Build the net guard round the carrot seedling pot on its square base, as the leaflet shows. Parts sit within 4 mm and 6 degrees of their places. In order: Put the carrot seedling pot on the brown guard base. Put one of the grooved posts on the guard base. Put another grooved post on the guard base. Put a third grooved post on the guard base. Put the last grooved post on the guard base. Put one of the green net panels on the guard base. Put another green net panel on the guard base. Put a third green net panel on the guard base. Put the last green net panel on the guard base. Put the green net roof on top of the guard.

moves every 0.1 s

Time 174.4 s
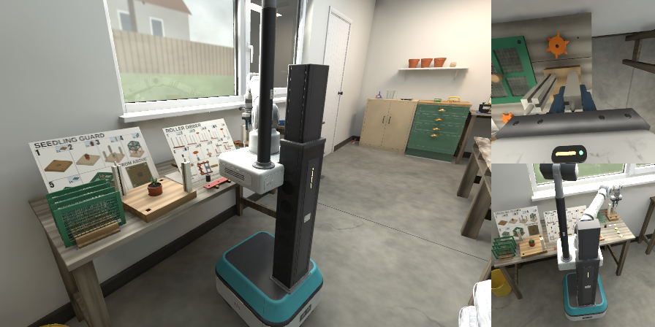C520 R511590688500600500566500575026e517500601

hold
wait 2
R500491500
R500482500
R500469499
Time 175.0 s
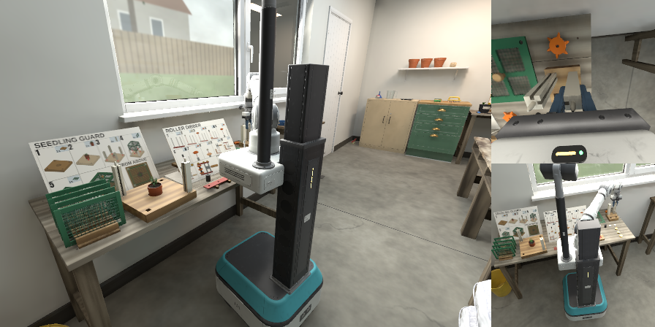C520 R511586688500600500566500575026e517498600

R501461496
R503449487
R505443476
R508443462
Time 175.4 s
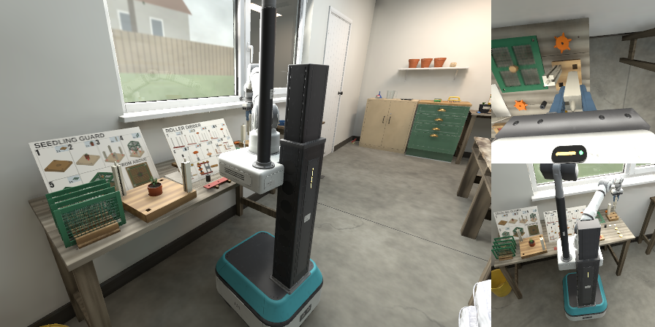C520 R513567684500600500566500575026e518485593

R508451451
R504459443499499500500
R498465438
R490472436
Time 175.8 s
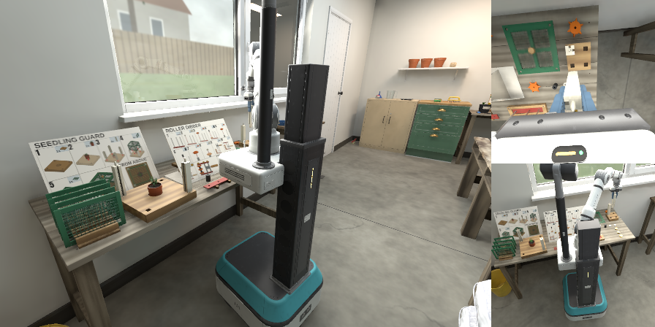C520 R515550662500600500565500576026e520461574

R484477435
R477482435499499500500
R473485435
R470488436499499500500
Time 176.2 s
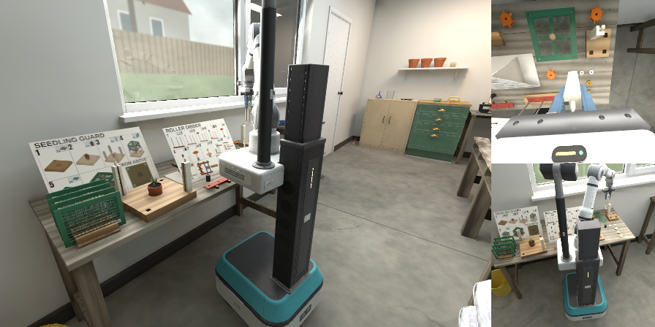C520 R507542636500600500564500576026e519446550

R468490437
R465492438499499500500
R463494439
R462496440
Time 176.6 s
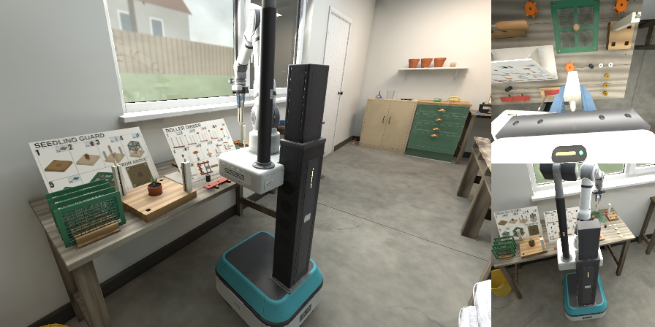C520 R495538610500600500564499577026e518439529

R461497440499499501500
R460498440
R460498440
R459498441499499500500
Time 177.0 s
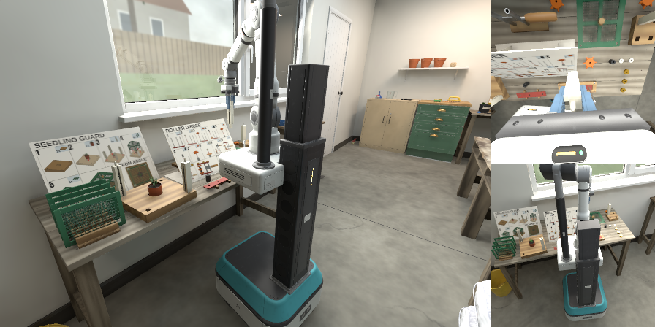C520 R480537585500600500563500578026e521436513

R459498441
R459499441499499501500
R460499441
R459500441
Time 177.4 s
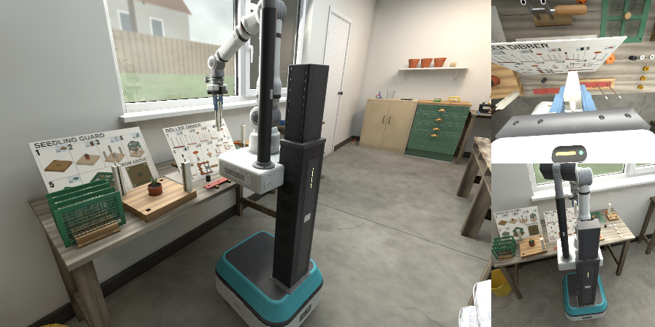C520 R464536561500600501562499578026e527436505

R458500441
R457503442499499500500
R456505443
R454508444498499501500
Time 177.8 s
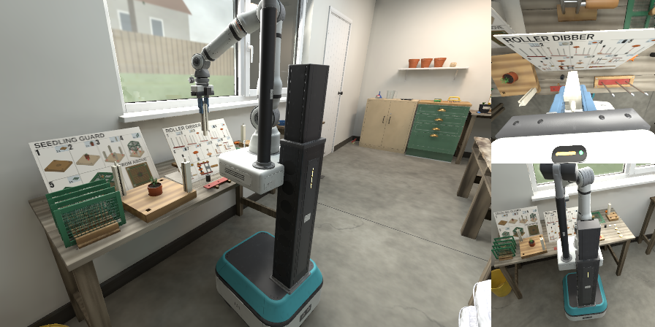C520 R448537537501600501561499579026e526436507

R453510446498499501500
R452514448
R450519451
R448525456499499500500
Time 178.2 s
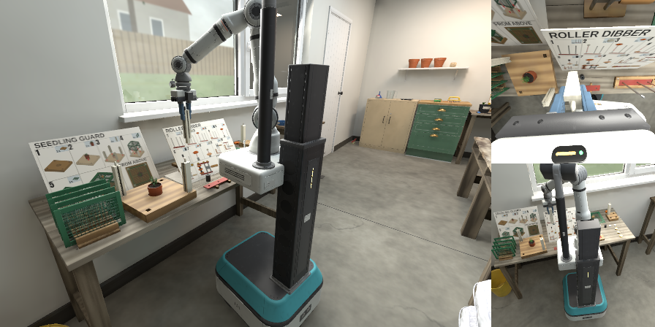C520 R430543515500600500561499580026e510437509

R447531462
R448540471
R452547479
R460552486
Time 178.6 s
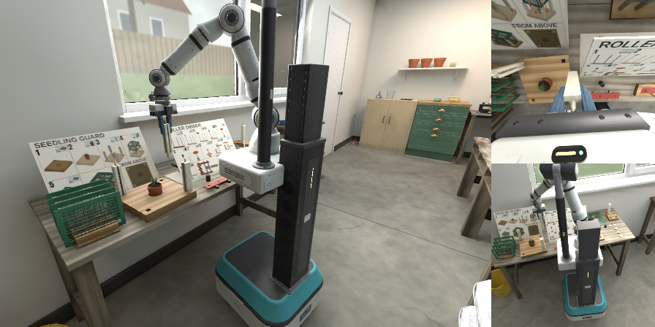C520 R410558503501600500560499580026e485444506

R470552490
R481546494
R490538497500500501500
R496527499
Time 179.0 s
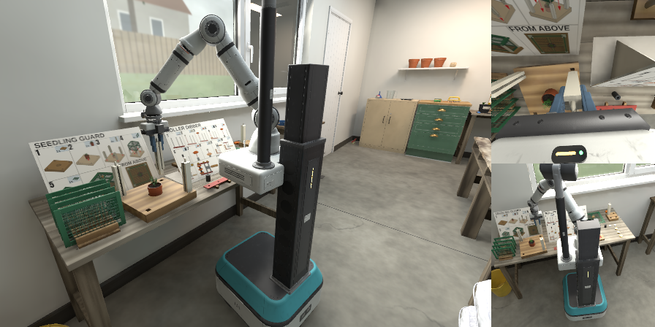C520 R402576499500600500560500580026e469453504

R499517499
R500508500
R500503500
hold
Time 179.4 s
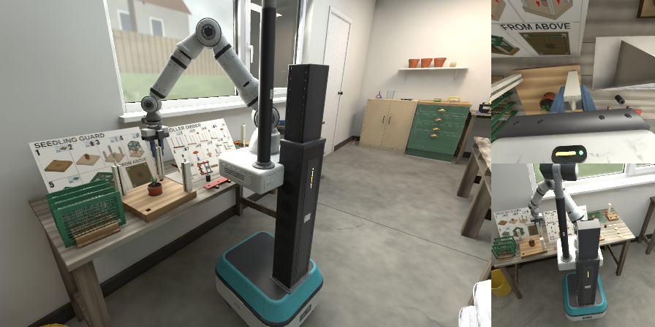C520 R401581499500600500560500580026e466455503

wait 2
R500500500
R499502500
R499504499
R500505499
R500505500
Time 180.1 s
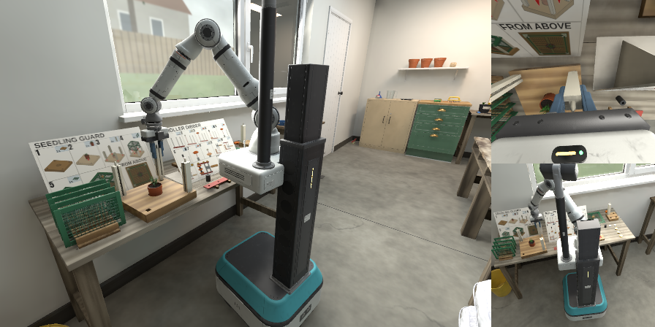C520 R401583499500600500560500580026e465456503

R500506500
R500506500
R500506500
R500506500
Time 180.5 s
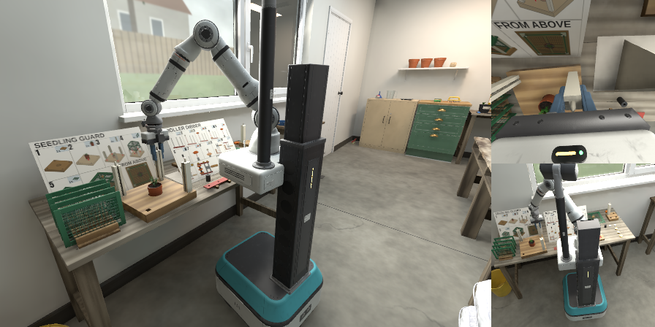C520 R401585499500600500560500580026e463457503

R500506500
R500505500
R500505500
R500506500
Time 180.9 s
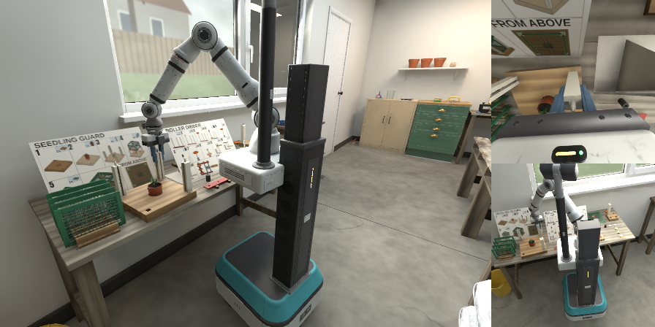C520 R401587499500600500560500580026e462458503

R500506500
R500504500
hold
hold
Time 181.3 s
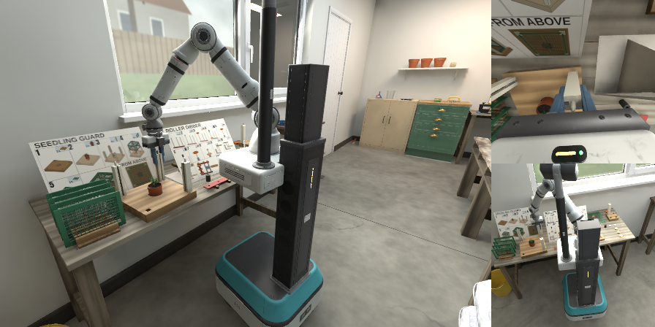C520 R401589499500600500560500580026e461459503

R500501500500500500518
hold
hold
hold
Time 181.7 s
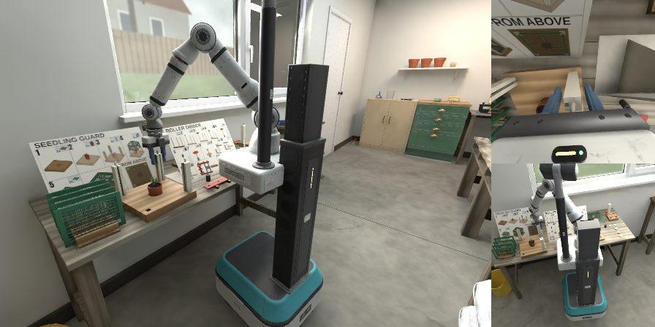C520 R401589499500600500560500580044e461459503

hold
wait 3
R500492500
R500481500
R501464501
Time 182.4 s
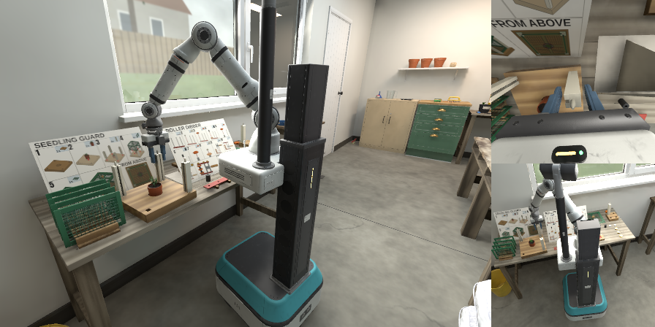C520 R401586499500600500560500580044e463457503

R504454504
R512454512
R522463522
R534478535
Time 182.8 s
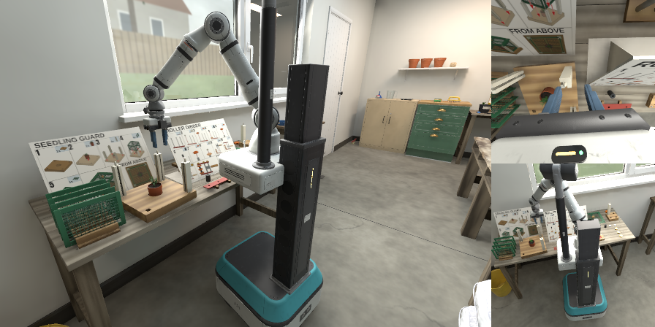C520 R404570502500600500560500580044e476449506

R543490544
R548497549
R549499551501501500500
R549501551
